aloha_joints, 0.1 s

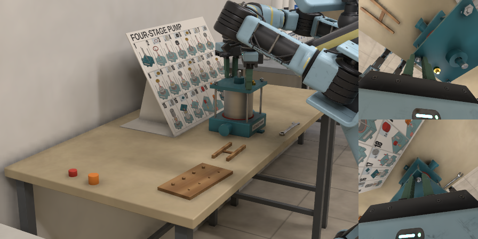R joints 130 28 -93 81 -80 94 -89, 573 -154 185, 0 -1 -100, -61 -79 1, 20. L joints 143 7 -104 93 -65 79 108, 448 -31 185, 0 0 -100, 46 -89 0, 20. Torso joints 393. Base. Camera -266 1669 638, 48 -82 -30, -86 -50 0
[2.496, 0.123, -1.814, 1.626, -1.139, 1.383, 1.889, 0.18, 2.263, 0.487, -1.623, 1.420, -1.400, 1.649, -1.549, 0.18, 0.393, 0.000, 0.000, 0.000]

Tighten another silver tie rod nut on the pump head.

[2.539, 0.112, -1.868, 1.624, -1.089, 1.338, 2.344, 0.18, 2.245, 0.483, -1.596, 1.417, -1.420, 1.671, -2.035, 0.18, 0.394, 0.000, 0.000, 0.000]
